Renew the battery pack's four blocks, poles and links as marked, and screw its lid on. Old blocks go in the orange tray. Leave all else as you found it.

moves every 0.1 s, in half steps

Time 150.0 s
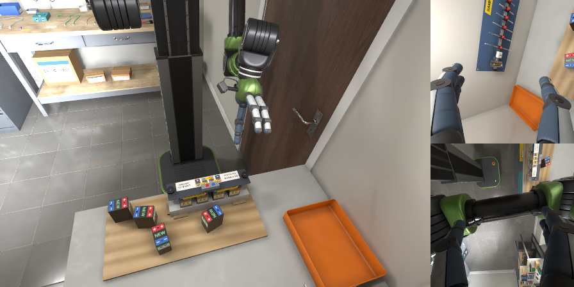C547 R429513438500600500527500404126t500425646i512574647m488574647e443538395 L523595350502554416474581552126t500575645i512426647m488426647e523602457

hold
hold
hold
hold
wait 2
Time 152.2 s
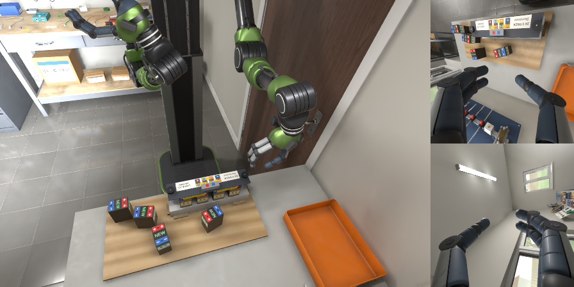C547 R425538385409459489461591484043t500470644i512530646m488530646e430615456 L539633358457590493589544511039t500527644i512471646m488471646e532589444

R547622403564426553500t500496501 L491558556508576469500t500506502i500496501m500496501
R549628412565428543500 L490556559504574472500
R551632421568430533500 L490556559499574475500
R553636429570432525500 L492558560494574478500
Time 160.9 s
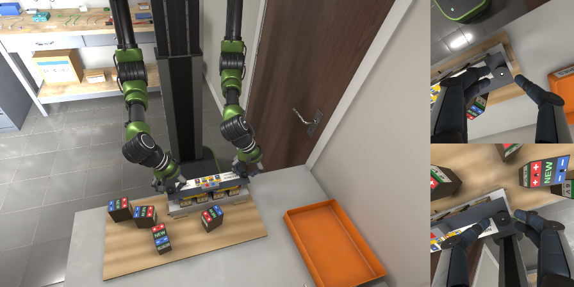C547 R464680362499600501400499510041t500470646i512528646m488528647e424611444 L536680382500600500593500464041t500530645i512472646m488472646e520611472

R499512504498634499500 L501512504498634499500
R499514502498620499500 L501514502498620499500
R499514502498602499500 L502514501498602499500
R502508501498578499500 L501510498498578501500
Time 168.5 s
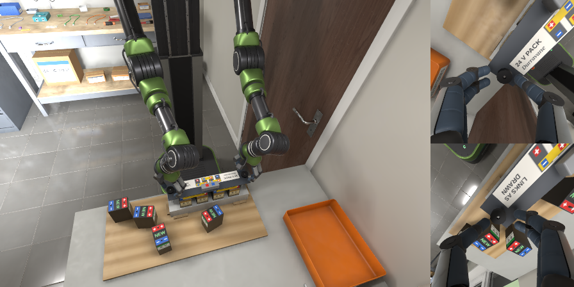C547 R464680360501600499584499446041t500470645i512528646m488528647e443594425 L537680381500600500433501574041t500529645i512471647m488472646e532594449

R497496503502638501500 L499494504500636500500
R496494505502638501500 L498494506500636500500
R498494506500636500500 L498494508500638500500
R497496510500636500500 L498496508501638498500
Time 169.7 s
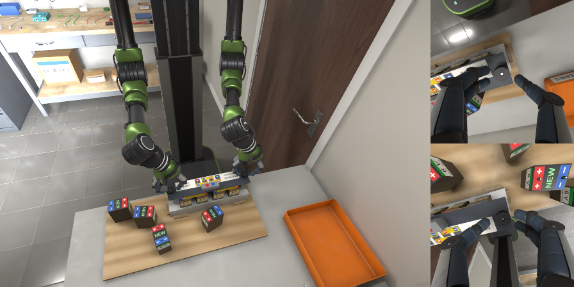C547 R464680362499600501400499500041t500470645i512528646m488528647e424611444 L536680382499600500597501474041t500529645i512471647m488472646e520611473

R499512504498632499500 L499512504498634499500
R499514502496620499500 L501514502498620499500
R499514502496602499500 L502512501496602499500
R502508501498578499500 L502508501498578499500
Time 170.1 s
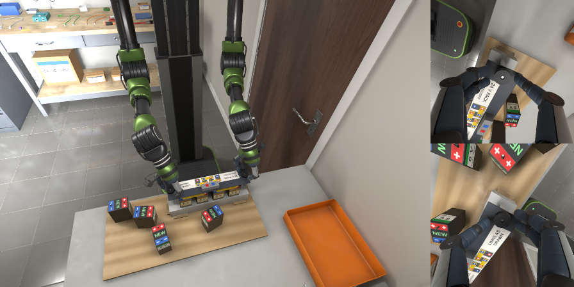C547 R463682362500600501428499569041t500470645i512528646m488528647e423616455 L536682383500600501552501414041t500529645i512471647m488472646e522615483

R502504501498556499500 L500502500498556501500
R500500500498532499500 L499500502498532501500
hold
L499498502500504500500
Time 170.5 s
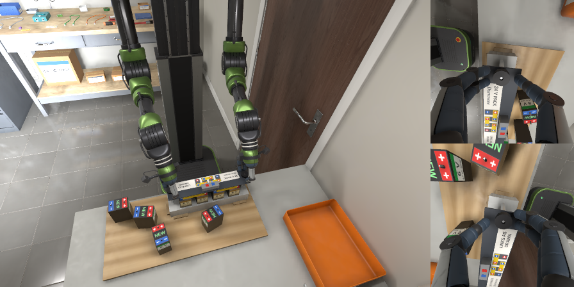C547 R464683362501600500448500585041t500470645i512528646m488528647e423616457 L536683382500600500528500404041t500529645i512471647m488472646e523616485

hold
hold
R501500504501498502500t500503501i500497501m500495500 L499500502500498500500t500497500i500504500m500504500
Rt500511501i500490501m500494500 Lt500492500i500507500m500507500
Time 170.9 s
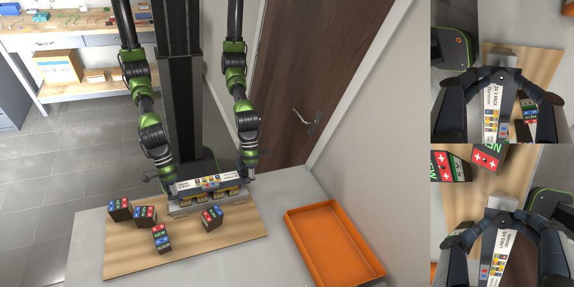C547 R464683362500600500447500585040t500471645i512528646m488528647e423616457 L536683382500600500528500404040t500529645i512472647m488472646e523616485

R499500504501496502500t500510500i500490500 L499500502500496500500t500490497i500508498m500508498
R499498502500494500500t500506500i500494500m500494500 L499500502500494500500t500499500i500502500m500502500
R499498502500484500500m500498500 L499500502500484500500t500497501i500504501m500504501
R499498502500472500500t500507497i500495498m500495498 L499498502501470498500t500499502i500503501
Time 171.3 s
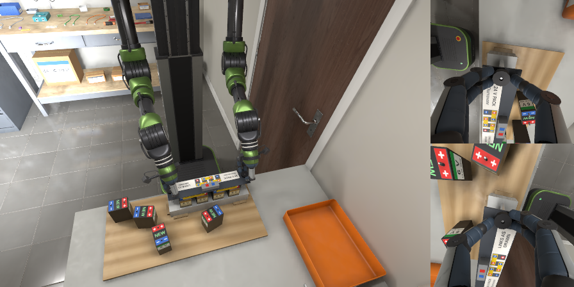C547 R464683362499600501444499583025t500478646i512520647m488521647e423616457 L536683382500600500532500405028t500523645i512478646m488478646e522616485

R499498504500452500500t500515494i500489496m500491496 L499498504501450498500t500497501i500504500
R499498504500434500500t500520491i500485494m500487495 L499498504500432500500t500491497i500508497m500508497
R499498504500412500500i500485494 L499498504500412500500t500484493i500513495m500513495
R499498504500394500500t500520492i500483494m500489497 L499498502500396500500t500489495i500508497m500508496
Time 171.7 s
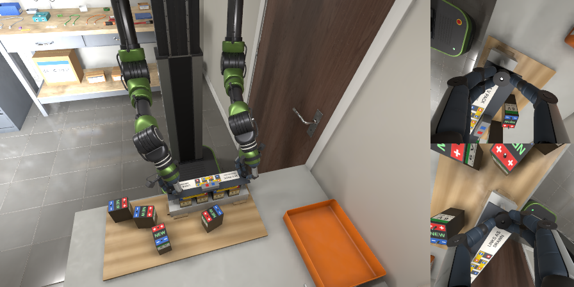C547 R464683362498600500417498556019t500481644i512519646m488517645e423615454 L537683383499600501566501425020t500520645i512482646m488483646e521615481

R499496504501384498500t500520491i500482493m500488496 L499496502501386498500m500507498
R499496504501380498500t500521491i500481493 L499496504501382498500t500487495i500509497m500509497
R498498501501380498500 L499496504501380498500t500486495i500510497
R499496502501380498500 L499496502501380498500t500482493i500512496m500512496
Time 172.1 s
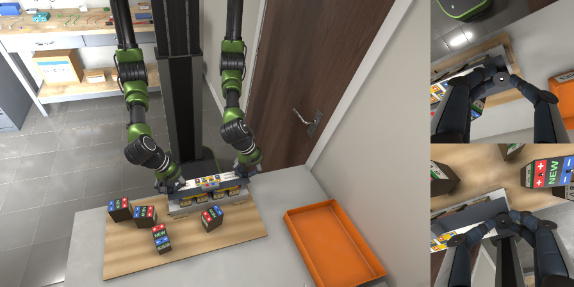C547 R464683362499600499401498486019t500482644i512519646m488517645e424610443 L537683383499600500599501487020t500519644i512483646m488483646e520610470

R499496502501382498500t500519492i500482493 L499496502500380500500t500486495i500509497m500509497
R499496502502382499500 L499496504500382500500t500484494i500511496m500511496
R499496502502382501500 L499496504500382500500t500483493i500512496m500512496
R499496502502380501500 L499496504500382500500t500481492i500514495m500513495
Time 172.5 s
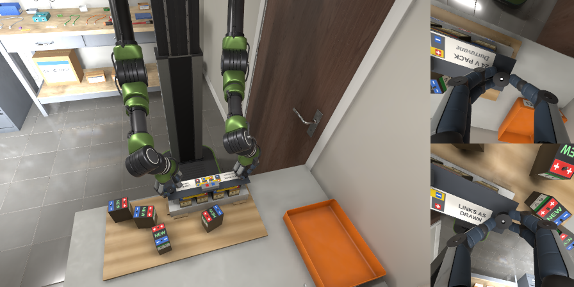C547 R463683363500600499436499423019t500482644i512519646m488517645e429602430 L536683383500600499581501558019t500519644i512483646m488483646e521601456

R499496502500380500500 L499496504502380501500i500513495
R501496502500380500500 L497496503502380501500t500482492
R501496502500380500500t500518493i500483494m500489496 L499494504502382501500t500482493i500512496
R501496502501380502500 L497494503500382500500
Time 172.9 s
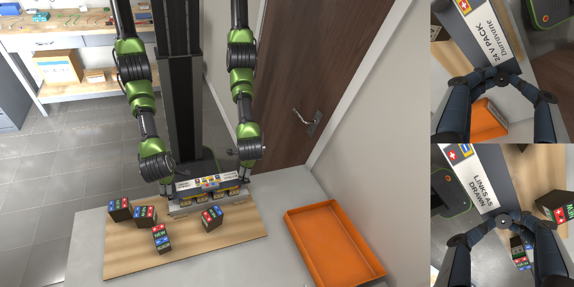C547 R463683362501600499505499400019t500482644i512519646m488517645e436593421 L536683383500600500520500598019t500519644i512483645m488483646e526590444

R501496502499380502500 L497494503499382502500
R501496504499380502500 L499496504499380502500t500484494i500511496m500511496
R501496504499380502500 L499496504499380502500t500482493i500512496m500512496
R501496504499380502500 L497494503500380500500t500483493
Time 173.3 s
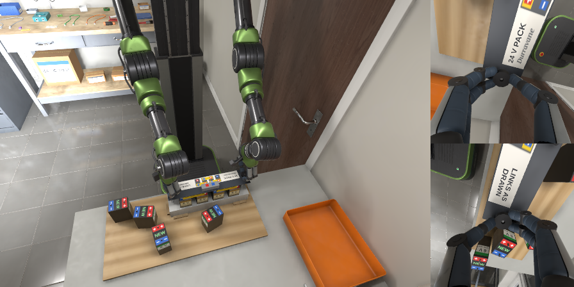C547 R463683362502600500571499430019t500481644i512519646m488516645e441593423 L536683383500600500448500586019t500519644i512483645m488483646e531591446

R503496505499380502500 L497494503500382500500t500485494i500510496m500511496
R503496505498380501500 L499496502499382502500t500489496i500507497m500508497
R501496504498380501500t500517493i500485494m500491496 L499496502498382501500
R501496504498380501500 L499496502498382501500i500507498
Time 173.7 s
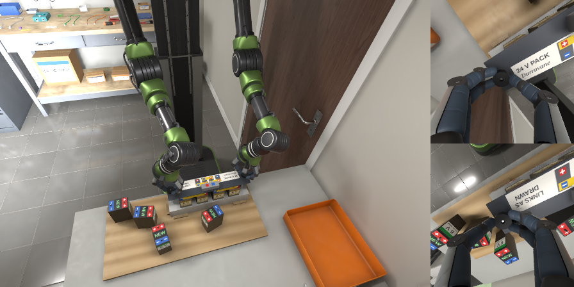C547 R463683362502600501600498497019t500481644i512518646m488516645e440602434 L536683383501600500404500528019t500519644i512483645m488483646e533602459

R501496504498380501500m500491497 L499496502498380499500t500486495i500510497m500511496
R500496506498380501500 L499496502500380500500t500487496i500509498m500510497
R500496506498378501500t500518493i500484494m500490497 L499496502500382500500i500509497
R500496506498378499500 L499496502498382501500m500509497
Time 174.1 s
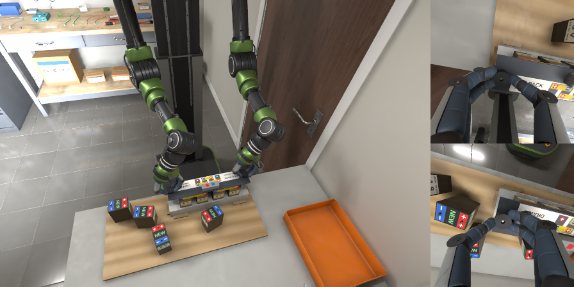C547 R463683361500600502576498566019t500481644i512518646m488516645e434611447 L536683382501600501411501455019t500519644i512482646m488482646e530611473

R500496506498380499500 L499496504498382499500t500489496
R498496506498382499500 L499496504498384499500t500490496i500508497m500508497
R499496504496394499500t500517494i500486495m500492497 L499496504498396499500
R499496504496410499500 L499496502498410499500t500489496m500509497
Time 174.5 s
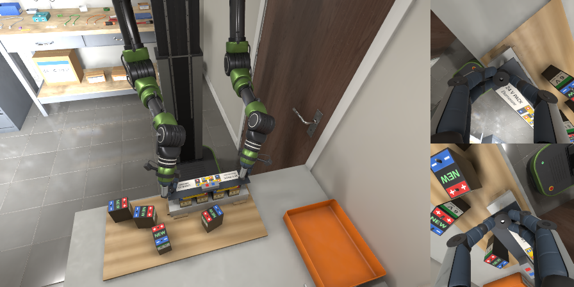C547 R464683362499600502513498599019t500481645i512518646m488516645e427615455 L536683382500600501462501408020t500519645i512482646m488483646e526615483

R499496504496432499500t500516494i500487495m500493497 L499496502498432499500t500487495i500509497
R497496503498450499500t500515494 L499496502498450499500i500510497m500510497
R498496501498472499500 L499496502498472499500
Rt500515495
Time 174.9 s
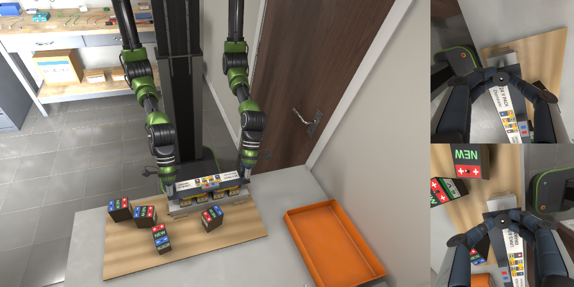C547 R464683362499600501478499598020t500481645i512518646m488516645e425616457 L536683382500600500496500400019t500519644i512482646m488483646e524616485

hold
hold
Rt500512496i500490497m500494498 Lt500491497i500507498m500507498
R497494503501502498500t500504499i500497499m500498499 L497494503500502500500t500497499i500502499m500502499
R498492501500514500500t500499500i500501500m500501500 L497492503500514500500t500501500i500499500m500499500
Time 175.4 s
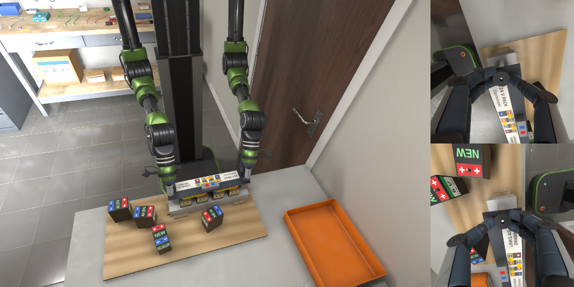C547 R464683362499600501478499598021t500480645i512519646m488517645e425616458 L536683382500600500496500400021t500520645i512482646m488482646e524616485

R498492501498532499500t500498500i500502500m500502500 L497490503500532500500t500502500i500498500m500498500
R498488501498556499500t500497500i500503500m500503500 L497488503500556500500t500503500i500497500m500497500
R497486503500578500500t500497500i500504500m500504500 L499486504500576500500t500504500i500496500m500496500
R499484502500602500500t500493500i500508500m500508501 L499486502500600500500t500508500i500492500m500492500
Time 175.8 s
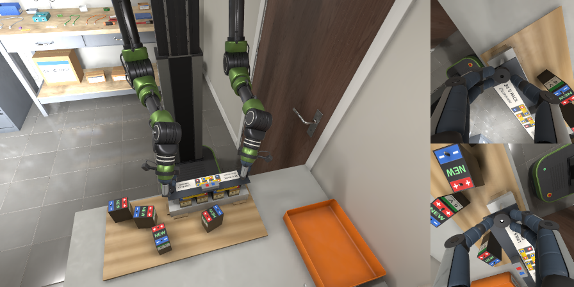C547 R463681362500600501515499599029t500476645i512522647m488521645e427615456 L536681383501600500460501408028t500524645i512478646m488478646e525616484

R500486500500620500500m500508501 L500486500500620500500
R501488496498632501500 L501490498499632502500m500494500
R501492496499636502500 L501492498499636502500m500497500
R501494496499638502500m500502501 L499496498499638502500
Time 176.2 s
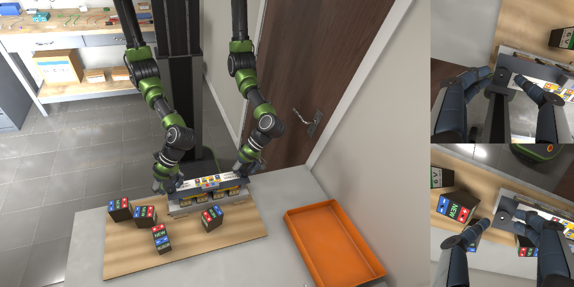C547 R463679362501600501582499557040t500470646i512528647m488527646e434611447 L536679382501600500406501466040t500530645i512472646m488472646e530611473

R501496498499636502500 L499496498502638501500t500500501
R501496498500636500500 L498496499502638501500
R501496498502636501500 L498496499502636501500
R499496498502636501500 L498496499502636501500
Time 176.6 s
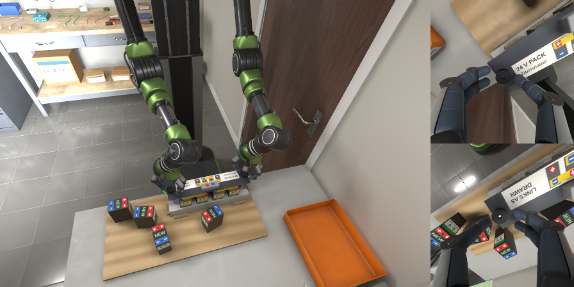C547 R464679361501600500597499475041t500470646i512528647m488528647e441601432 L536680381501600499413501549041t500530646i512472646m488472646e533600457

R499496498502636501500 L498496499502636501500
R498496499502636501500 L498496499502636501500
R499496502500636500500 L499494502502636501500
R496496505500636500500 L498494506500636500500
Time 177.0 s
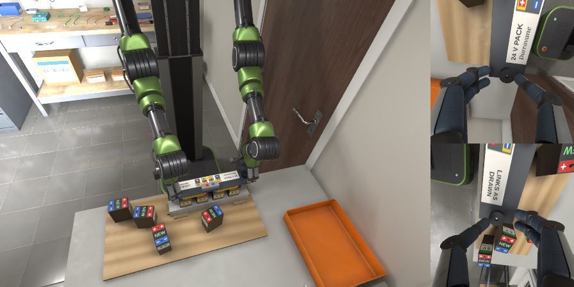C547 R465680360501600499545499411041t500470646i512528647m488528647e442589419 L537680380500600500480500598041t500530646i512472646m488472646e530588443

R498496508500636500500 L498494508500636500500
R497494510501638498500 L497496510500636500500
R497496510501638498500 L499496510501636498500
R497498510501636498500 L499496510501636498500
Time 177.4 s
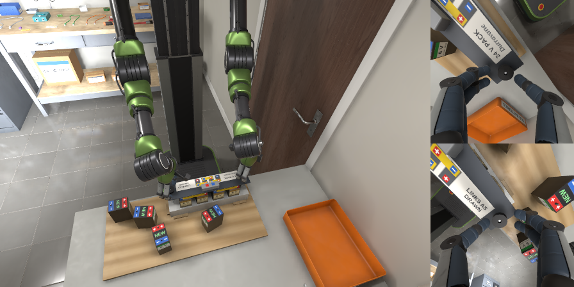C547 R464679360500600499462499408041t500470646i512528647m488528647e433596423 L536679381499600500561501580041t500530646i512472646m488472646e523594448

R497498510501636498500 L499498510501638498500
R497498510501636498500 L502498509501638498500
R499498510501636498500 L502500509499636498500
R500500508500636500500 L502500509498636499500
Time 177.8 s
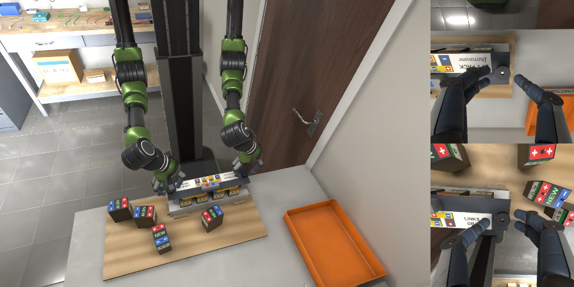C547 R464679361499600500405499468041t500470646i512528647m488528647e426607437 L536679382499600500600501506041t500530646i512472646m488472646e520607464

R500504508500636500500 L500504508498636499500
R500508506498636499500 L498508506500636500500
R499512504498634499500 L499512504498634499500
R499512502498620499500 L501514502498620499500
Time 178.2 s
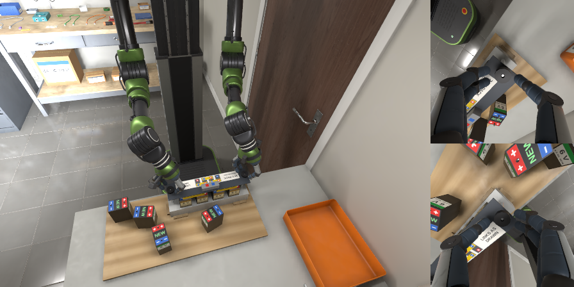C547 R463681362499600501413499550041t500470646i512528647m488528647e423614451 L536681383500600501571501429041t500530646i512472646m488472646e520614479

R500512500498602499500 L502514501496602499500
R502508501498578499500 L500508500498578499500
R502504501498556499500 L500502500498556501500
R499500502498532501500 L500500500498532501500
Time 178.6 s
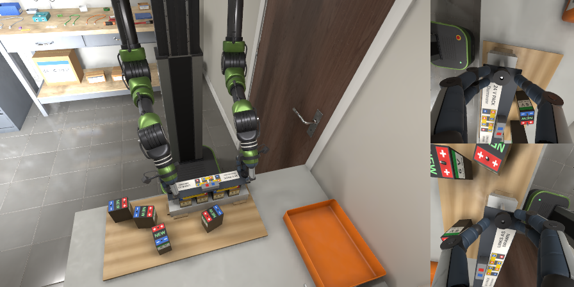C547 R464683362500600501445499584041t500470646i512528647m488528647e423616457 L536683382500600500531500405041t500530646i512472646m488472646e522616484

hold
L499498502
L499498504500500500500
hold
hold
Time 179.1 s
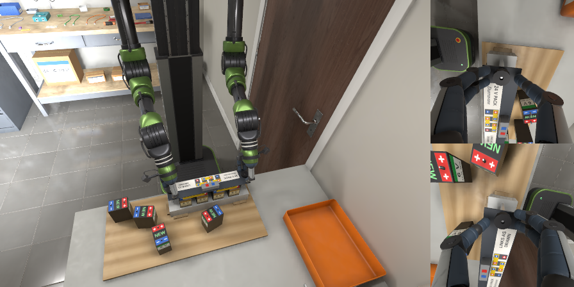C547 R464683362499600500448499585041t500470646i512528647m488528647e424616457 L536683382500600500528500404041t500530646i512472646m488472646e522616485

hold
R499500502501500498500t500509500i500492500m500494500 L499498502500498500500t500494500i500508500m500508500
R499500502501498498500t500511500i500490500 L499498502502498501500i500510500m500510500
R498500501501496498500t500505500i500495500m500494500 L499498502502496501500t500494500i500505500m500505500
R499498502500494500500t500505500i500495500m500494500 L499500502500494500500t500494500i500505500m500505500
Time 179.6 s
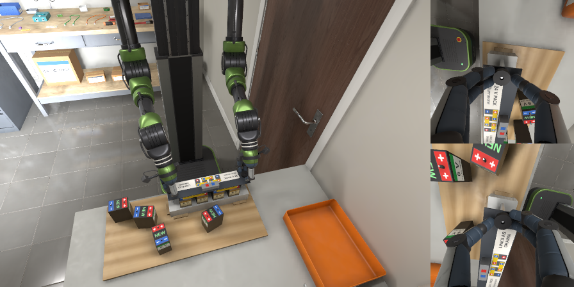C547 R463683362500600500447500585027t500478646i512521647m488523647e423616457 L536683382500600501530501404027t500523646i512479646m488479647e523616485

R499498502500484500500t500503499i500498499m500497499 L501500502500484500500t500495498i500503499m500503499
R499498502500470500500t500513496i500491497m500491497 L501500502500470500500t500485494i500512496m500512496
R499498502500450500500t500517493i500488496m500489496 L499498502500452500500t500481492i500515495m500515495
R499498504500434500500m500489496 L499498504500434500500t500480491i500515494m500516494
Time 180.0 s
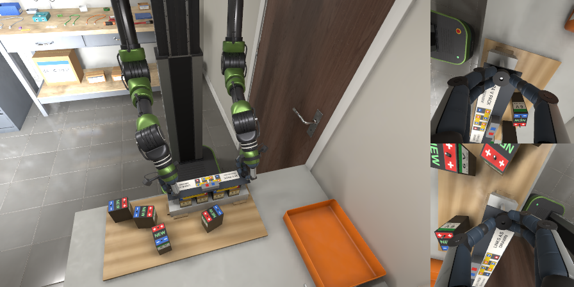C547 R464683362499600501429499571020t500482645i512518646m488519646e423616456 L537683382499600501549501413020t500519644i512483645m488482646e522616484

R499498504501412498500m500489496 L499496504500412500500t500485495i500511497m500513496
R498498506501396498500t500515494i500489496m500488496 L499496504501394498500t500483493i500512496m500514495
R498496506501384498500t500516494 L499496504501384498500t500481492i500513495m500516494
R498496506501380498500 L499496504501382498500t500479491i500515495m500517494
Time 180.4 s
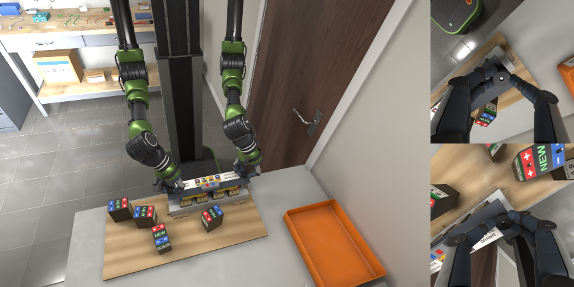C547 R464683362499600500401499514019t500482645i512517645m488519646e423613449 L537683383499600500592501460019t500519644i512483646m488482646e520613477

R499496504501380498500 L499496504501380498500i500514495
R499496504501380498500 L499496504501380498500t500480492m500516494
R499496504502382501500 L499496504501380498500
R499496504502382501500 L499496504500382500500t500482492i500513495m500515494
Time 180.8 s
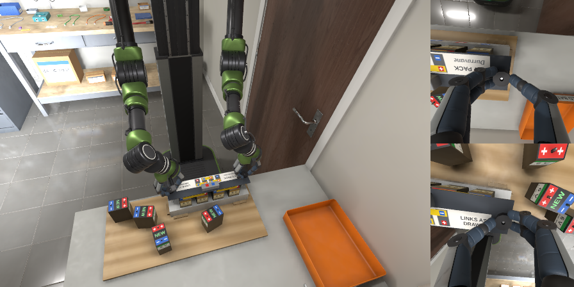C547 R464683362500600499418499443019t500482645i512517645m488519646e426606436 L537683383499600499594501534019t500519644i512484646m488482646e520606463

R497496503502380501500 L499496504502382501500
R497496503502380501500 L499496504502382501500t500484494i500510496m500513495
R497496503502380501500 L499496504502382501500t500482493i500512496m500515495
R497496503501382502500 L497496503500382500500t500484494i500511496m500514495
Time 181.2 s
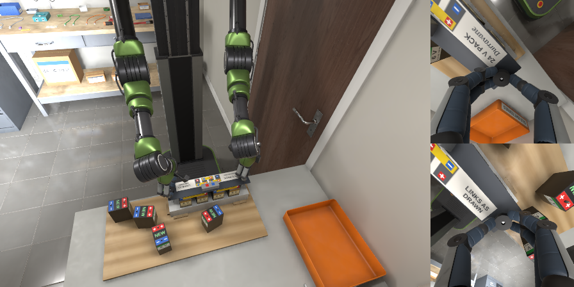C547 R463683362500600500478500403019t500482645i512517645m488519646e433596423 L536683383500600499547501588019t500519644i512484646m488482646e523596450

R497496503499380502500 L497496503500380500500t500482492i500512495m500515494
R497496503499380502500 L497496503500380500500t500484494i500511496m500513495
R498496501499380502500 L499496504502380501500t500482493i500512495m500515494
R498496501499380502500 L499496504501382502500t500484494i500511496m500514495
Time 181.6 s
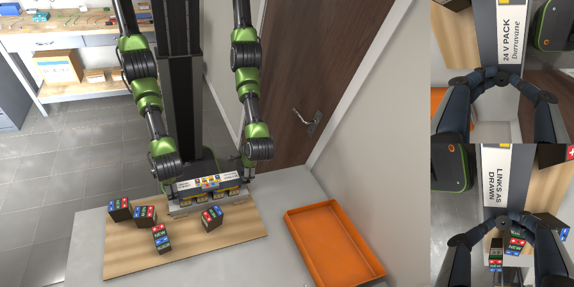C547 R463683362501600500549499413019t500482645i512517645m488519646e440590419 L536683383501600500474501597019t500519644i512484645m488482646e529589444

R498496501499380502500 L499496504499382502500t500488496i500508497m500511496
R498496501499380502500 L499496504500382500500
R499496502498380501500 L497496503500382500500
R499496502498380501500 L497496503500382500500
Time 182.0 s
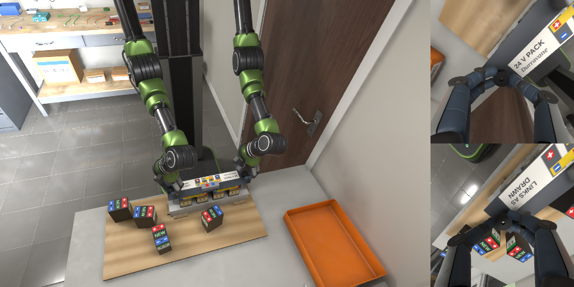C547 R463683362501600501595499470019t500482645i512517645m488519646e441597428 L536683383501600500416501554020t500520644i512483646m488482646e532597452

R499496502498380501500 L497496503499380502500
R500496500498380501500 L497496503498380501500
R500496500498380501500 L499496502498382501500
R499496502496380501500t500515494i500490497m500490497 L499496502500382500500
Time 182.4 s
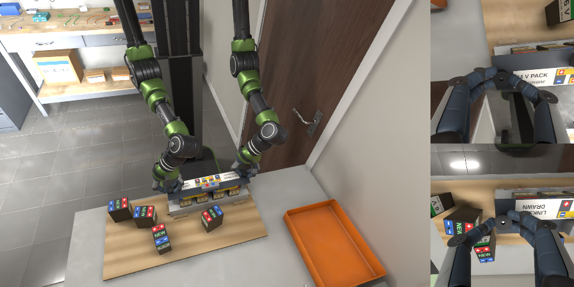C547 R463683362501600502591498542019t500482645i512517645m488519646e437607441 L536683382501600500402501482020t500519644i512483646m488481646e532607466

R501496502496380501500 L499496502500382500500t500486495i500510496m500513495
R501496502496380499500 L499496502498382499500t500484494i500512496m500515495
R501496502498380499500 L499496504498382499500t500485495i500510496m500514495
R501496502496382499500 L499496504498384499500t500484494i500511496m500515495
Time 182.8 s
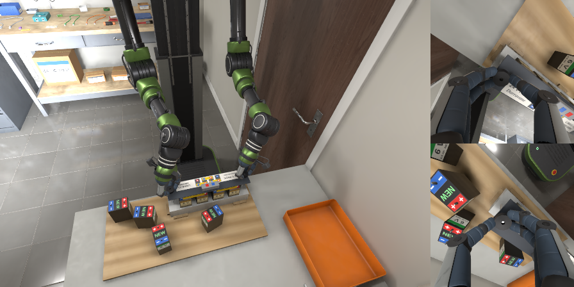C547 R463683362500600502538498592019t500481645i512517646m488519646e430614452 L536683382501600501440501420020t500519644i512483646m488482646e528614479

R501496502496394499500 L499496502498396499500t500483493i500513495m500516494
R501496502496410499500 L499496502498412499500
R501496502496432499500t500514495i500491497m500491497 L499496502498432499500i500512495m500515494
R501496502498450499500 L499496502498450499500t500484494i500512496
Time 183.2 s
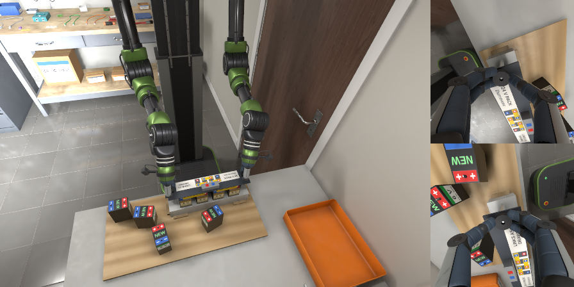C547 R463683362500600501486499599020t500481645i512517646m488519646e425616457 L536683382499600500488500401019t500519644i512483646m488482646e525616485

R501496502499472498500 L499496502499470498500
R501496502499486498500 L498496501501488498500
Ri500492497m500492497
Rt500513495
